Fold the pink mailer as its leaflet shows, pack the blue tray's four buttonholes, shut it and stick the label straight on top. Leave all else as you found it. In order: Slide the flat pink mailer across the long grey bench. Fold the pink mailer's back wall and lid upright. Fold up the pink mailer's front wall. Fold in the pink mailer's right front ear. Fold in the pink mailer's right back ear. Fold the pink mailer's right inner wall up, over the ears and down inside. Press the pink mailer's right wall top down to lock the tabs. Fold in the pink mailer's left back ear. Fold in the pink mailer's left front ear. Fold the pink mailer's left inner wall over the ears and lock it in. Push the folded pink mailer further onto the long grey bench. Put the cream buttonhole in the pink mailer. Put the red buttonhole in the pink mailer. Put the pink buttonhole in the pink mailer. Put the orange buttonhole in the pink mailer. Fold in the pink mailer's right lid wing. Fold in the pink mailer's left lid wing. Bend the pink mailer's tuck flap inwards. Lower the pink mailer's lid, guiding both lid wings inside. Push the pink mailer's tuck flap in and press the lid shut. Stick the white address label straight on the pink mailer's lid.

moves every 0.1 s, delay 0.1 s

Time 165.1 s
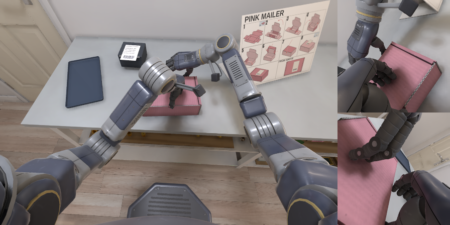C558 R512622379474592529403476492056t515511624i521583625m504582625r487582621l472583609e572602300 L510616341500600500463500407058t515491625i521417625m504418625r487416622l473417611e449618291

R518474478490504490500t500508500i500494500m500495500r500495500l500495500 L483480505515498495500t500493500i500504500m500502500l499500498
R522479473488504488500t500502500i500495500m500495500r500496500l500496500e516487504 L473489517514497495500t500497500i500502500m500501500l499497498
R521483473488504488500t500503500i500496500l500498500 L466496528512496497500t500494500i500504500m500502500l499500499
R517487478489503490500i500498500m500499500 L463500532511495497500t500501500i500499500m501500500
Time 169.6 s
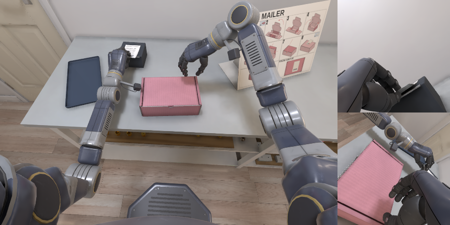C558 R526607364500600507400499504030t515524624i521569626m504569626r487570621l472572609e581593303 L456616402509550586495586450000t516458623i521447625m504447624r488451622l472449609e437627269

L500460486491500501500
L499462486491500501500
L498467488492500501500
L499476490494500501500
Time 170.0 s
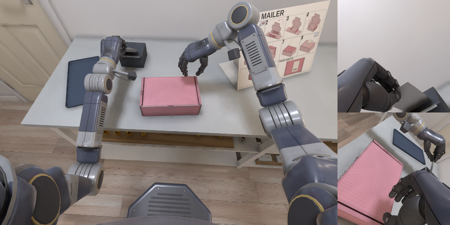C558 R526607364500600507400499504030t515524624i521569626m504569626r487570621l472572609e580593303 L455600396508560580494580441000t515458623i521447625m504446625r488453621l472449609e439627271

L500487494497500500500
L500496498
hold
hold
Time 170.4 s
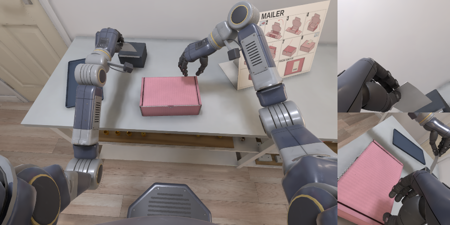C558 R526607364500600507400499504030t515524624i521569626m504569626r487570621l472572609e581593303 L455594394508564576494576436000t515458623i521447625m504446625r488453621l472449609e438625275

L513499490500499500500
L526498479499498500500
L536498471498498501500
L540498467498497501500
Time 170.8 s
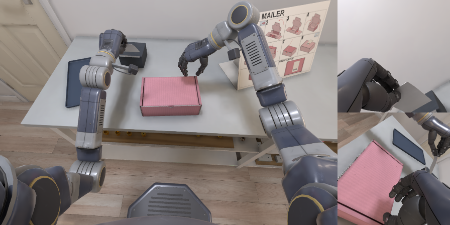C558 R526607364500600507400499504030t515524624i521569626m504569626r487570621l472572609e581593303 L460594389507565576494576435000t515458623i521447625m504446625r488453621l472449609e442627272

L542498466498497500500
L542498466499497500500
L542499466501497500500
L541501466503496501500
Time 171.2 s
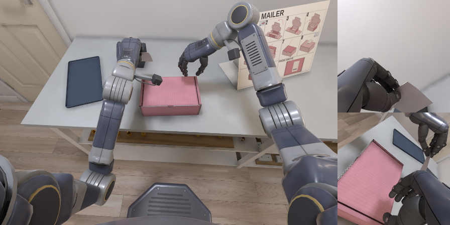C558 R526607364500600507400499504030t515524624i521569626m504569626r487570621l472572609e580593303 L478593375503567574497574433000t515458623i521447625m504446625r488453621l472449609e448629266

L541504465506496501500
L541507465510496501500
L541509466513496501500
L540511467515497502500
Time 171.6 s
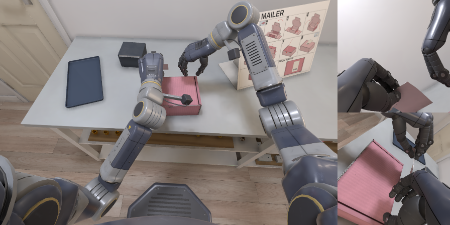C558 R526607364500600507400499504030t515524624i521569626m504569626r487570621l472572609e580593303 L496595360498560580500580440000t515458623i521447625m504446625r488453621l472449609e451631258

L530516474513498501500
L519521482508499501500
L509523488504499500500
L502523489
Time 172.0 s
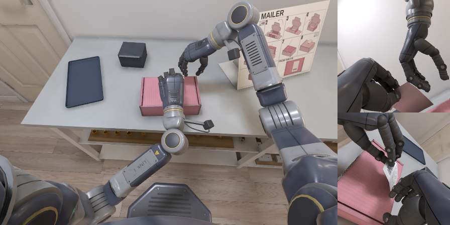C558 R526607364500600507400499504030t515524624i521569626m504569626r487570621l472572609e580593303 L509601349494545589500589455000t515458623i521447625m504446625r488453621l472449609e449631252

L500521489500500500500t501488496i499511496m501504498
L500519488
L500517490
L500515492
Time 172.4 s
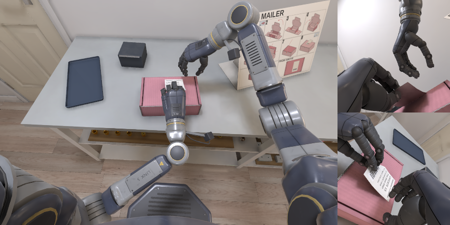C558 R526607364500600507400499504030t515524624i521569626m504569626r487570621l472572609e580593303 L510611345494543590501590456000t515458624i521448626m504446625r488453621l472449609e447631247

L500509495
hold
hold
hold
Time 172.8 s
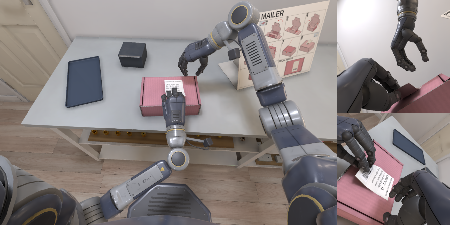C558 R526607364500600507400499504030t515524624i521569626m504569626r487570621l472572609e580593303 L510615343494544590500590456000t515458624i521448626m505446625r488453621l472449609e446631245

hold
hold
L498500500
hold
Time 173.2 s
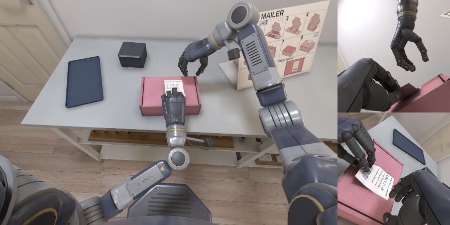C558 R526607364500600507400499504030t515524624i521569626m504569626r487570621l472572609e580593303 L510615343494544590500590456000t515458624i521448626m505446625r488453621l472449609e446631245

hold
hold
R487504498
R473509496
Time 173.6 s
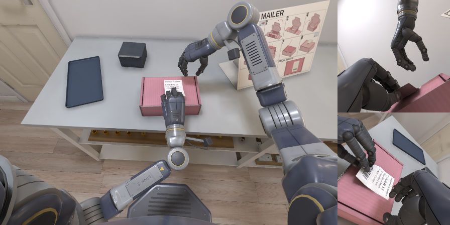C558 R525607364500600507400499504030t515524624i521569626m504569626r487570621l472572609e580593303 L510615343494544590500590456000t515458624i521448626m505446625r488453621l472449609e446631245

R465513495
R465515495
R475517497
R488518498
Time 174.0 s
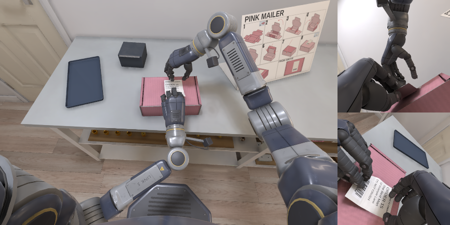C558 R511613363500600507400500504030t515524624i521569626m504569626r487570621l472572609e574596304 L510615343494544590500590456000t515458624i521448626m505446625r488453621l472449609e446631245

R496517499 Lt501488495i499511495r500502499
R499515499500500500500
R500510499 Lm500503499r499500500
hold
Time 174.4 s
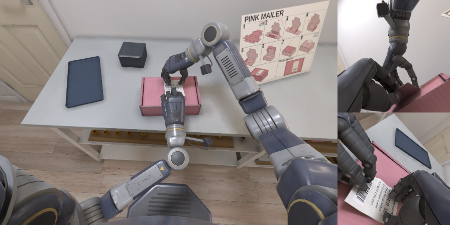C557 R509618363499600508400499504030t515524624i521568625m504569626r487570621l472572609e572599303 L510615343494544590501590456000t515458624i520448625m505447624r488454620l472449609e446631245

hold
Rt500501501i501502500 L500498501496500500500t500494498i500505498m500501499
L500497502492500499500t500501500i500501500m500500499r501500500
L500495504487500499500t500502500i500499500m500498500r501499500l500498500
